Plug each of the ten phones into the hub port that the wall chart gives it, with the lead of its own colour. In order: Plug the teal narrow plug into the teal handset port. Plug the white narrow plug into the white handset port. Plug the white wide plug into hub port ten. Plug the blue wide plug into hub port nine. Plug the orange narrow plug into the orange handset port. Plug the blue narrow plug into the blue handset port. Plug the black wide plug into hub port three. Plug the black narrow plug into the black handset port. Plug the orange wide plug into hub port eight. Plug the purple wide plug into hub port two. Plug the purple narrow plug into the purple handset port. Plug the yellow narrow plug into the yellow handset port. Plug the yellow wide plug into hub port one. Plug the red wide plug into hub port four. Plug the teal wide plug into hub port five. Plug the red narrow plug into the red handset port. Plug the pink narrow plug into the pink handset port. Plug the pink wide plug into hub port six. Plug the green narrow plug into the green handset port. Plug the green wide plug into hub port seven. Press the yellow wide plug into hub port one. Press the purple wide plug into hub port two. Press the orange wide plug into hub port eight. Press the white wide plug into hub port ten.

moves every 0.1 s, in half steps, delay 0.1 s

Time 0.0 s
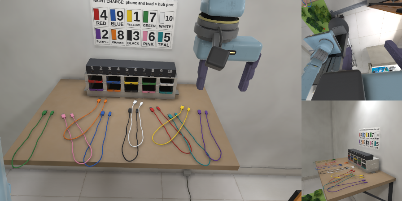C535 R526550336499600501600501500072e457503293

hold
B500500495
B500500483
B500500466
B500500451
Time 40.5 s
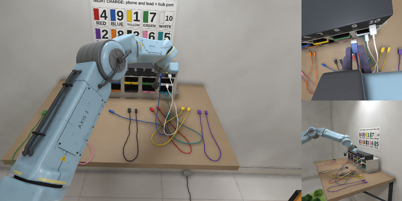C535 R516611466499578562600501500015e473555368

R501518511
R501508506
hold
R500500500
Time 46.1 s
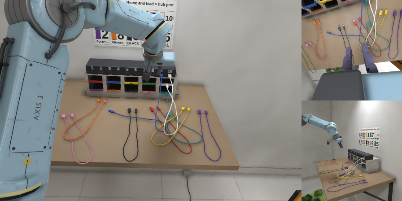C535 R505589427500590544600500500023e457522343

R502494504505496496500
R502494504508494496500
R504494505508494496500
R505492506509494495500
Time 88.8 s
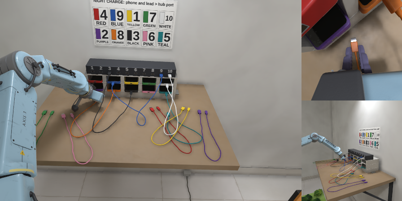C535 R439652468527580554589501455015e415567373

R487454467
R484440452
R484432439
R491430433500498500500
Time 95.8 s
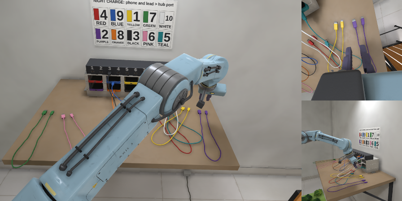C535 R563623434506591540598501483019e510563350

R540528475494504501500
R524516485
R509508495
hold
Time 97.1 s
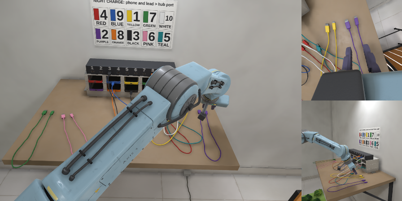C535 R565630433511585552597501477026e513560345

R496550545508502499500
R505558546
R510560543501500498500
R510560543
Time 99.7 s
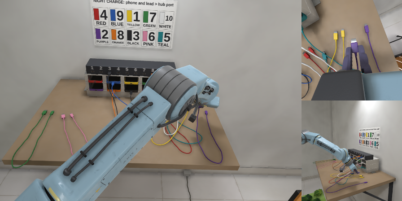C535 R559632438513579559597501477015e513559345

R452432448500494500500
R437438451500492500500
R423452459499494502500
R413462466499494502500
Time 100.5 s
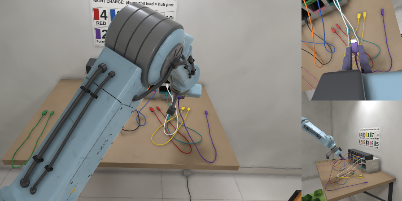C535 R529610420508579561599501486015e497527325

R403478488499494502500
R399482500498494499500
R401490514500494500500
R400494524500494500500
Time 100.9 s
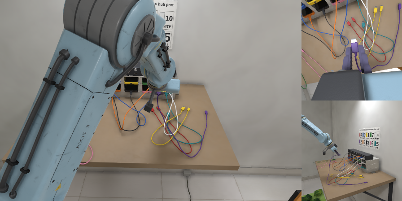C535 R511605417505579561599501490015e485518322

R401498530500494500500
R403498531500494500500
R404498532500494500500
R403498534500494500500
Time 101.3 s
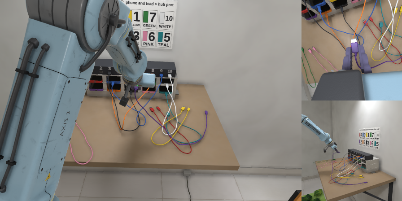C535 R486604423502579561600501495015e473516327

R404502540
R409506546500496500500
R419510556
R428516568501498498500
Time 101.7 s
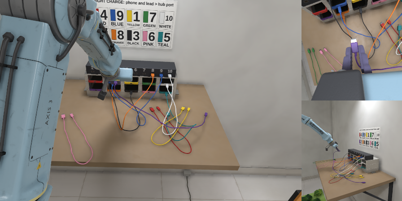C535 R466604432500579561600501498015e460517335

R439520579501498498500
R448524584
R454524586
R453524585
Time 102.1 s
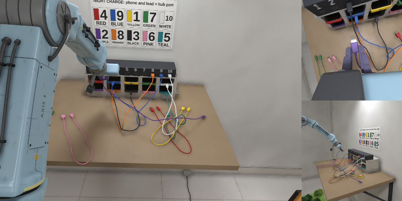C535 R452608449500579561600501499015e449526348

R460524575
R468526564
R484524543
R496518522
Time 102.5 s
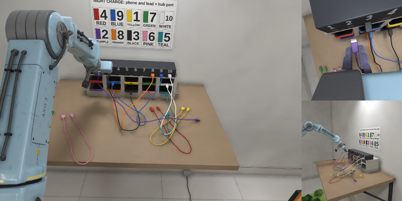C535 R444614465500579561600501499015e442538361

R501510508
hold
hold
hold
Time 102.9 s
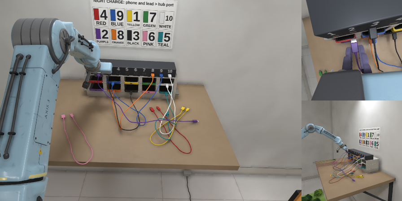C535 R443617468500579561600501499015e442542363

hold
R503500510
R504500518499500502500
R503500520
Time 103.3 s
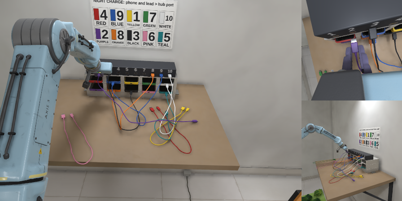C535 R443616469500579561600501499015e442542364

R501498516
R501498516
R500500520
R500500523501500498500
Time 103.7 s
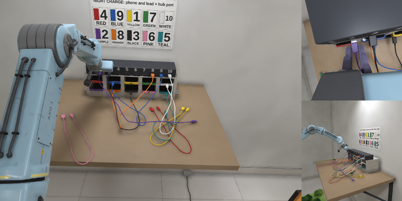C535 R444616473499580560600502499015e443546366

R500502526
R500502520
hold
hold
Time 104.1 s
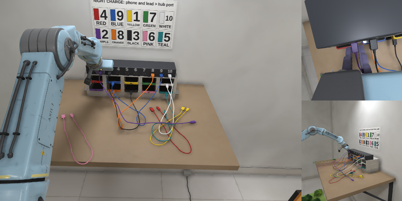C535 R444616474499581559600502499015e442548368

hold
hold
hold
hold
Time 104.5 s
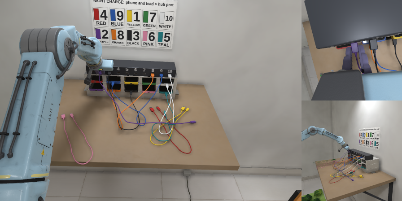C535 R444616474500581559600502499015e442548368

hold
hold
hold
hold
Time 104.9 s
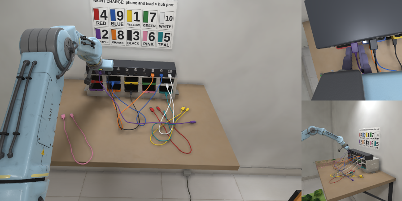C535 R444616474500581559600502499015e442548368

hold
hold
hold
hold
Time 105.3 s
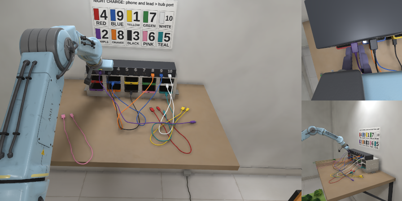C535 R444616474500581559600502499015e442548368

hold
hold
hold
hold
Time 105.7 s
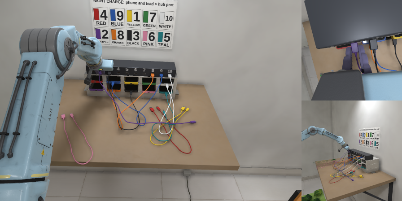C535 R444616474500581559600502499015e442548368

hold
hold
hold
hold
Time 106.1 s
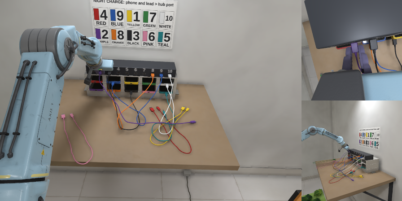C535 R444616474500581559600502499015e442548368

hold
hold
hold
hold
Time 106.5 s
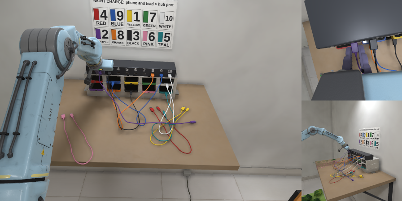C535 R444616474500581559600502499015e442548368

hold
R500500510
R500500503504498501510
R500500500503498500508
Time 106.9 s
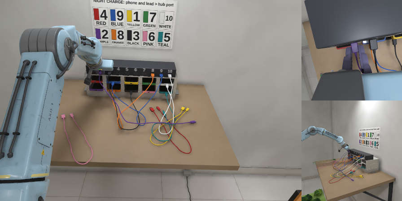C535 R444616474500580559600501499015e442548368

hold
hold
R501498498
R499488492
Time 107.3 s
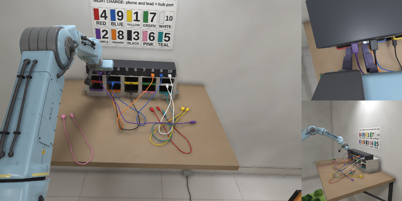C535 R444616475499580560600501500023e442547367

R501476483500502500500
R512468471500506500500
R531470463496512499496
R559482457492520501500
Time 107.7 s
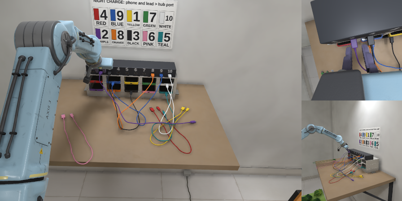C535 R445612471500580560600501498023e442542364

R580494455489528501500
R592502460486534502500
R594504466485536503500
R597504469485536503500
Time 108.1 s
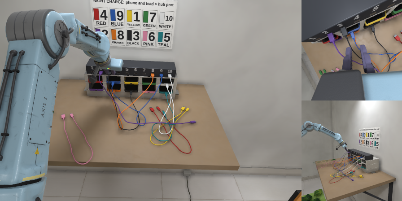C535 R460610461511584553598501478019e443537360

R597504466486534505500
R595502462486534505500
R595502459486534505500
R595506459488534506500
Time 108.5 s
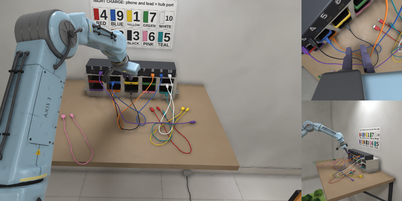C535 R481610453520590540588501453019e448538360

R593508458490534507500
R593512458488534509500e533516510
R592518460490532510500
R590526461491532508500
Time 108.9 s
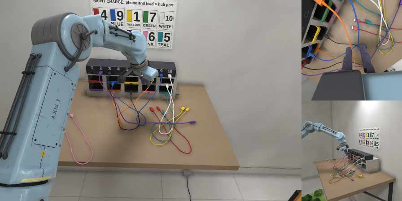C535 R499612445523593528575501434019e455540362

R592528460491534508500
R586534460491532511500
R588538461493532510500
R586540460494532511500
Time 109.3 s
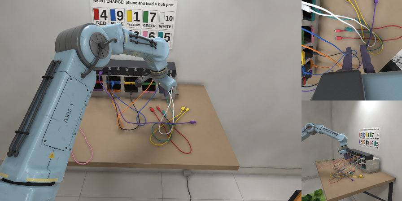C535 R521618435521597514554501416019e466546364

R582540462494530511500
R575536465495526509500
R563530470497522508500
R543520480498516506500
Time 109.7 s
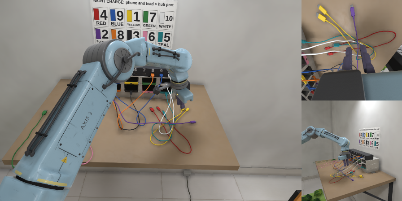C535 R539627427515599506534500406019e479554366

R527514488499510504500
hold
R504502498
R500500500500500500500
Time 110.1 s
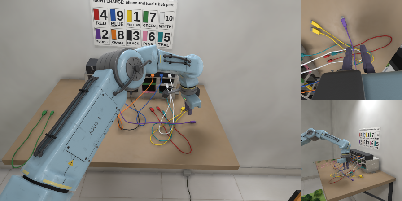C535 R545630424512599504525500403019e484558365

R500500500
hold
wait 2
R489496494500498500505
R475492486500494500500
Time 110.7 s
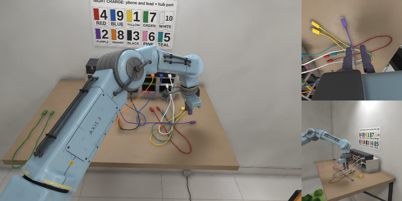C535 R545630424512599504526500403019e485558365

R454484477500490500500
R440478469500488500500
R428474462500484500500
R426474458500484500500
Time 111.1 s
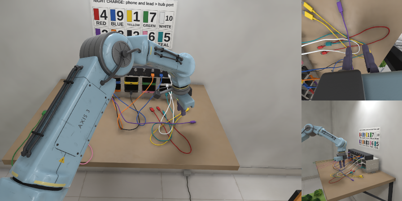C535 R534626418512599505533501406024e477548362

R426474458500484500500
R425474460500484500500
R436478466498486499500
R448482473497488500500
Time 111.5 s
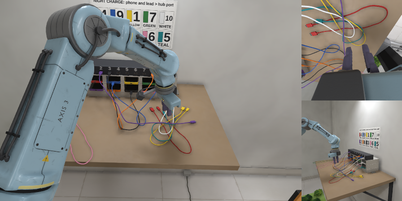C535 R518621409512599507545501411024e466533353

R466488482499492502500
R479492489
R489496494500498500500
hold
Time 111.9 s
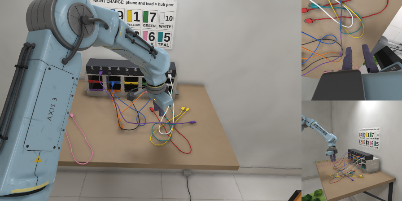C535 R512618406511599507549501413024e461527348

hold
hold
hold
R511504509500502500495
R526508515500504500500
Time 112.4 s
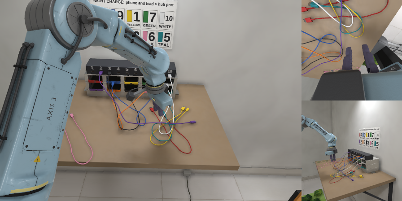C535 R511618406511599507549501413024e461527348

R548514527500506500500
R565518537500508500500
R574522545500510500500
R579524545500510500500
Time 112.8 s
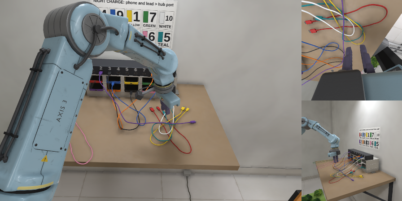C535 R521621411511599506546500411019e467534354

R580522547500510500500
R577522544500510500500
R566520538500508500500
R557516531501506498500
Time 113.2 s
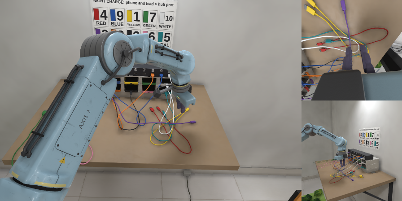C535 R538626421512599505539500408019e479549362

R540512523501504498500
R523506513
R511502506502502501500
hold
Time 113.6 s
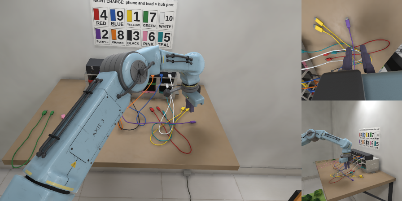C535 R547628426512599504536500407019e487560365

hold
hold
hold
R494500501503500490500
R487500500509500479500e445466506
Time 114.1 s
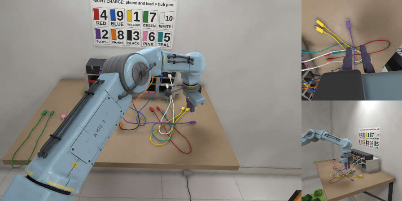C535 R547628426511599505535501406019e488561365

R476498502513500467500e415456508
R473498502516500459500e401456507
R472498501516500457500e401466507
R472500501516500457500e403482511
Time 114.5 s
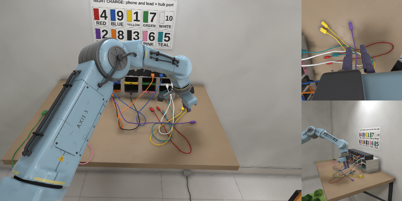C535 R544629427530595512535501406019e472552367

R482510504514500465500e425502515
R505526509509500479500e470524520
R530546513e510544523
R541562516
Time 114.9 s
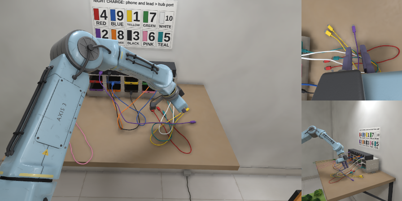C535 R541631427555581521535501406019e458552370

R547566518
R548566519
R539556515
R527540511
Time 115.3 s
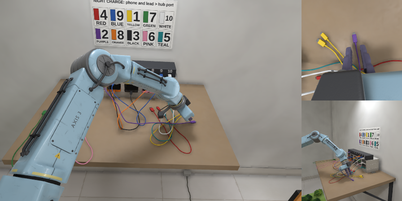C535 R551645431556580521535500406019e467565375

R518522506
R509512505
R503506502
hold
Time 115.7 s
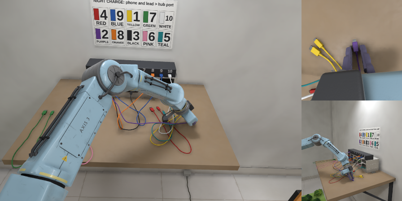C535 R555651433556580521535500406019e472572376

R500500500501500498481
hold
hold
hold
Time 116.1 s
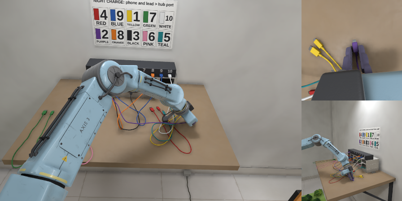C535 R555652433556580522535501406012e471572376

hold
hold
hold
hold
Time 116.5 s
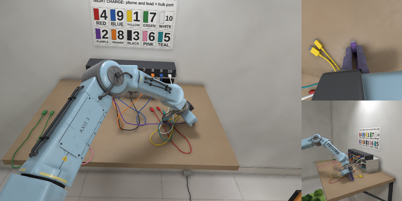C535 R555652433556580522535501406011e471572376

R497484498
R492464494500498500500
R482436484500494500500
R475418473500488500500
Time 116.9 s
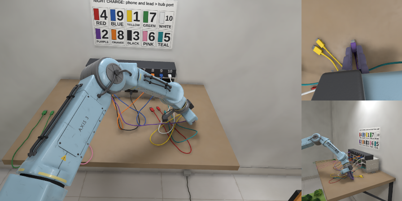C535 R554648432556580522536501407011e471569375

R468408466501482498500
R462414461501478498500
R446424461500474500500
R432434460499472502500
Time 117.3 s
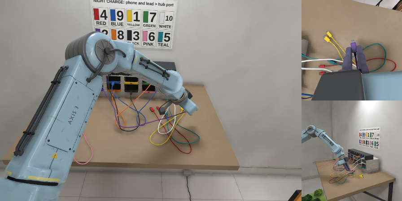C535 R547629426554579530547501412011e467547365

R417452464499468502500
R406466468498466503500
R404474471496466505500
R404478471495466504500
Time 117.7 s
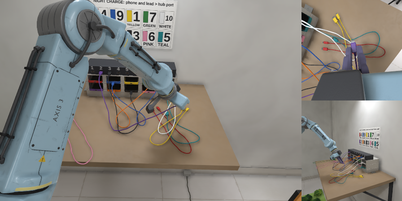C535 R530618418545580541566501425011e463528349

R401478472496464502500
R398480475498464503500
R398484482496466505500
R396490491495468504500
